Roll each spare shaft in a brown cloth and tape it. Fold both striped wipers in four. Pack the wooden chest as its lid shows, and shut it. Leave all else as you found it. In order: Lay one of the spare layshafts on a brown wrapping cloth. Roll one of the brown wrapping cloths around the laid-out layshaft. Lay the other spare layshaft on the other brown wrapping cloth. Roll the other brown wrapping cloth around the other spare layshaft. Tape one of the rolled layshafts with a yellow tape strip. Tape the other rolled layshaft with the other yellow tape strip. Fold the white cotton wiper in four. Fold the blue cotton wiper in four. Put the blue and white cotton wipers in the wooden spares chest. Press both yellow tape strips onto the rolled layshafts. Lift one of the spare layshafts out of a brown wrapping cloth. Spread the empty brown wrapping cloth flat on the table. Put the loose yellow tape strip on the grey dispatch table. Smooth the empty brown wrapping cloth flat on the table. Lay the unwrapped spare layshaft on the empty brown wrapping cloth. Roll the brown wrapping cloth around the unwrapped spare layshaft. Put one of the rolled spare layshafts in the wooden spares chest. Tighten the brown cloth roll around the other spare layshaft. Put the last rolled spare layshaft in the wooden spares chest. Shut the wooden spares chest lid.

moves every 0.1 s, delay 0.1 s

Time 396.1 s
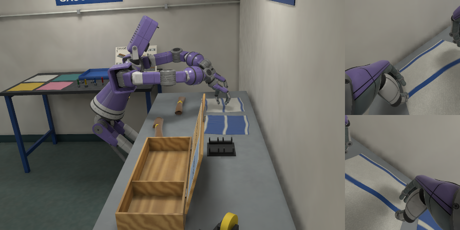C522 R571681741500600500599500489030t515525625i521569626m504569625r488570621e486622699 L575679794500600500401500511019t516468623i521435624m504432625r487430622e502620853

R500510500 L500515499e501503497
R500507500 L500510499e501504498
R500504500 L500505500e501504499
L500501500e500500500
hold
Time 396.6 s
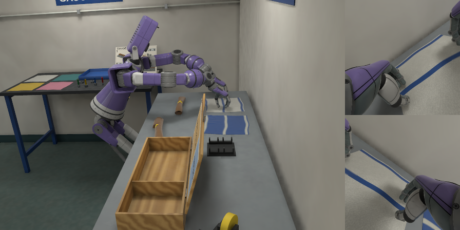C522 R571685741500600500599500489030t515525625i521569626m504569625r488570621e486624699 L575685793500600500401500511029t514475625i521431625m504430625r487430622e502622852

hold
L500500500
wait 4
R500503500 L501504500
R500507500 L502507500
R500509500 L502509499
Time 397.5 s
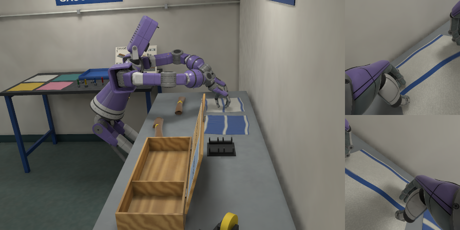C522 R571686741500600500599500489030t515525625i521569626m504569625r488570621e486624699 L576686793500600500401500511030t514475625i521431625m504430625r487430622e502622852

R500509500 L502509500
R500509500 L501509500
R500509500 L501508500
L501505500
R500503500 Lt501500500
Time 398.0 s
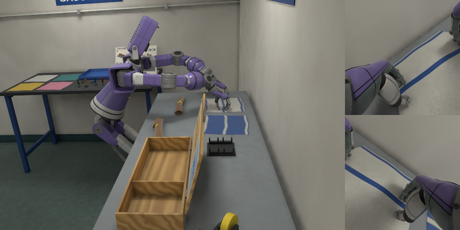C522 R571689741500600500599500489030t514524625i521569626m504569625r488570621e486626700 L576689793501600500401501511030t514476625i521431625m504430625r487430622e502624851

hold
Rt501499500
Rt501504500i500496500m500497500r500498500 Lt501496500i500503500m500502500r500503500
Rt501506500i500494500m500495500r500496500 Lt500494500i500505500m500504500r500505500
Ri500494500m500495500r500496500 Li500505500r500505500
Rt500505500i500494500m500495500r500496500 Lt500494500i500506500m500504500r500505500
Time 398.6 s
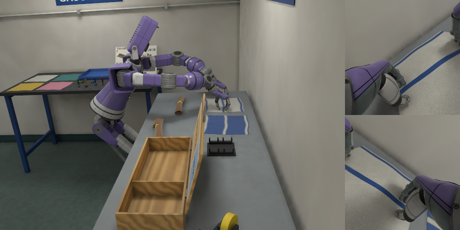C522 R571689741500600500599500489023t515528625i521565626m504566625r488568621e486626700 L576689793500600500401500511024t515473625i521434626m504433625r487434622e502624851

Rt500505500i500494500m500495500r500496500 Lt500495500i500506500m500504500r500505500
Ri500494500m500495500r500496500 Lt500495500i500506500m500504500r500505500
Rt500505500i500493500m500495500r500496500 Lt500494500i500506500m500504501r500505500
Rt500505500i500493500m500495500r500496500 Lt500494500i500506500m500504501r500506500
Rt500505500i500492500m500495500r500496500 Lt500494500i500506500m500505500r500506500
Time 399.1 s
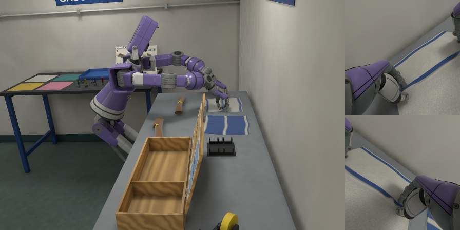C522 R571689741501600500599499489008t515534625i521556626m504558626r488561621e486626700 L576689793501600500401501511010t515466625i521443626m504439626r487442622e502624851

Rt500506500i500492499m500494500r500496500 Lt500493499i500507499m500506499r500506500
Rt500506500i500492498m500494500r500496500 Lt500493500i500507499m500506500r500506500
Rt500506499m500494499r500496500 Lt500493500i500507499m500505500r500506500
Rt500508499m500494499r500496500 Lt500493499m500505500r500505500
Rr500496500 Lt500492499m500506500
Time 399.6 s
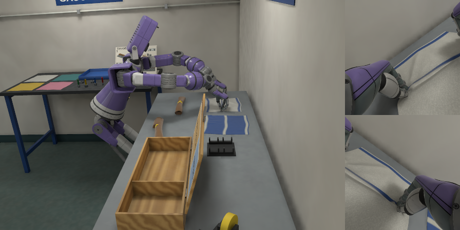C522 R571689741500600500599499489000t515539625i521548625m504550626r488555621e486626700 L576689793501600499401501511000t515461626i521450626m504447626r487450622e502624851

Rt501509497i499496498m500498499r500492500
Rt502521492i498489495m500494497 Lt501492497m500501499
Rt504531485i498482492m501491495 Lt502478492i498511496m500506497
Rt504533483i498480490m501491494 Lt503468485i497518492m500509495
Rm501493495 Lt504466483i497521490m501510495
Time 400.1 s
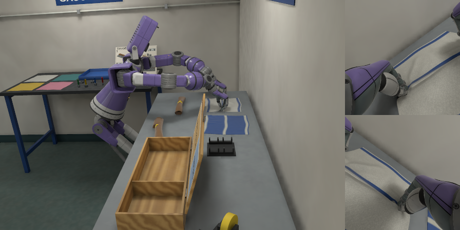C522 R571689741500600500599500489000t513543624i520549625m505547625r488547621e486626700 L576690793501600499401501511000t514456625i521449626m504452625r487453622e502624851

Rt505531484 Lt505467484
Rm500492496
hold
hold
R500500500 L500500500
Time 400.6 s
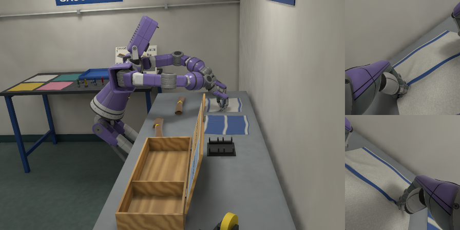C522 R571690741501600500599499489000t513545624i522548625m503547624r488547621e486626700 L576690793501600500401501511000t516454625i523449626m507453624r487453622e502624851

R500498500i497481491 L500498500
R500494500 L500494500t503468484
R500489500 L500489500
R500486500 L500486500
R500485500 L500485500
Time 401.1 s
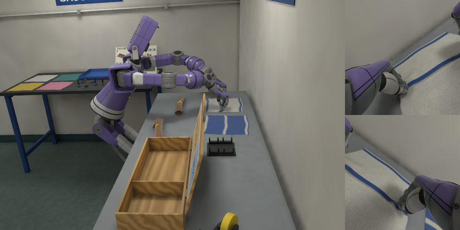C522 R571686741500600500599500489000t512545623i521548625m503548625r488547621e486624699 L576686793501600500401501511000t516453625i523449626m507453624r487453622e502623852

R500486500 L500486500t499501500i498502499m497496501r500496500
R500488500t503498501i500502501m501503501r500504500 L500488500t499503500i498501500
R500491500 L500491500
R500494500t503503499i500499499m501501499 L500493500r500499500
R500497500t502509497i499494498m501498499 Lt501494498i499507498m500501500
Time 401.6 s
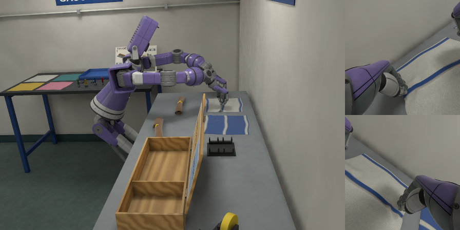C522 R571680741500600500599500489000t514543624i521551626m504550625r488550621e486622699 L576680793501600500401501511000t515456625i521447626m504451624r487449622e502620852

Lt501496498i500505498m499499500
Rt501505499i499496499m500499500 Lt500500499i500502499m499498501
Rt501501500i500498499m499500500 Lt500501499
Rt501500499i500499499 Lt500499499i500503499
Rt501500499i501500500 Lt500498499
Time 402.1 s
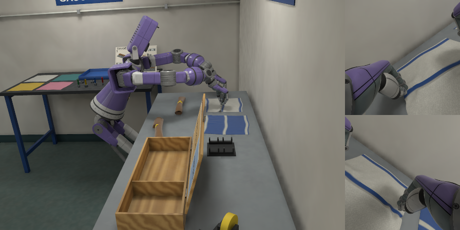C522 R571680741500600500599500489000t514542625i521550626m504550625r488551621e486621699 L576680793500600500401501511000t514456624i522448626m503451625r487449622e502620852

hold
Rt501503499i500501500m501500500
Rt501504499
hold
Rm500499499
hold
Ri501501500
Lm501500500
Rt501503499
Ri500502500
hold
Lm499500500
Lt500498499
Li499502499
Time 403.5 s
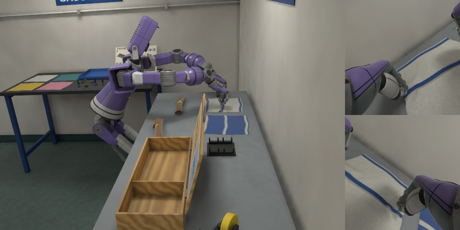C522 R571680741500600500599500489000t513541624i521549625m504550625r488551621e486622699 L576680793500600500401501511000t514456624i522448626m504450625r487449622e502620852

hold
hold
Ri501502500
hold
Li500502500m501500500
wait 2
Lt500498499i500502499
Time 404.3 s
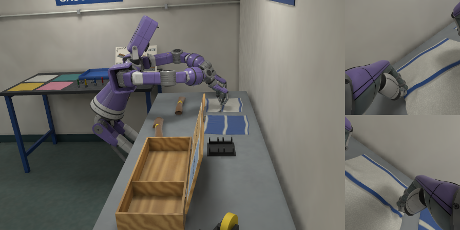C522 R571680741500600500599500489000t513541624i522549625m504550625r488551621e486622699 L576680793500600500401501511000t514457623i522448626m504450625r487449622e502620852

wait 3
Rt500502499 Li500499500
hold
Lt500497499
Rt501504498
hold
Li501498500
Ri501502500 Lt500498498
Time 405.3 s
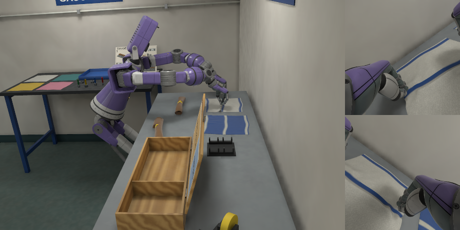C522 R571680741500600500599500489000t513541623i522549625m504550625r488551621e486622699 L576680793500600500401501511000t514458623i522451625m504450625r487449622e502620852

Rt500498500i502507502m500504501r499505501 L500501500t500503500i501491503m500496501r500496500
R499501500t500484502i502519503m500518503r499516502 Lt499518501i502478504m499483502r499483501
R498502501t500472501i502530502m499527501r500526501 L500502499t500530501i503470502m500473501r500472500
R497502501t501472500i501530500m500527500r501527499 L500503499t500529500i500473500m500472500r501478500
R497503501i499519498m500516498r501517498 L500504499i499483498m500483499r501488499
R497504501i498510498m501508499r500508499 L501505499t501507500i498490498m500492499r500492499
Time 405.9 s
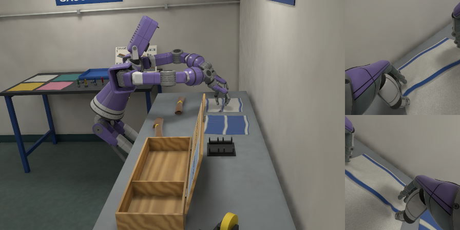C522 R570680741500600500599500489049t514514624i524578627m504578626r488578622e485622698 L576681793500600500401500511050t513487624i524421628m504422626r488423622e502621852

R498505501t500498500i498503499 L501505499i498497498
R499505501 L500505499t501499500r500496500
R499506500t501501500i499500499 L500505500i499501499e500498499
R499506500t501501500 L500505500
R500506500i499499499 L500505500i500501500
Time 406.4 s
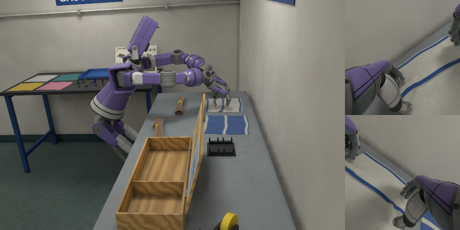C522 R569683742500600500599500489058t514510624i522583626m504582625r487583622e485623698 L577683793500600500401500511057t514490624i522416626m504418625r488417622e502621851

R500505500 L500505499t501499501
R500505500 L500505500
R500505500 L500505500
R500505500 L500505500
R500505500 L500505500
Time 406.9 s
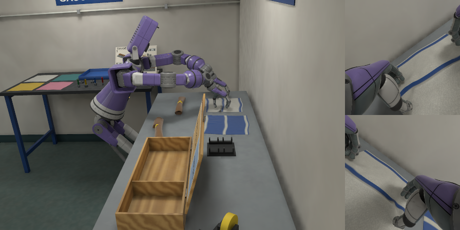C522 R569686742500600500599500489056t515511624i521582625m504582625r487583622e485624698 L577686793500600500401501511056t515489625i522417626m504418625r488417622e502622851

R500503500 L500503500
R500502500 L500502500
L500501500
R500501500
hold
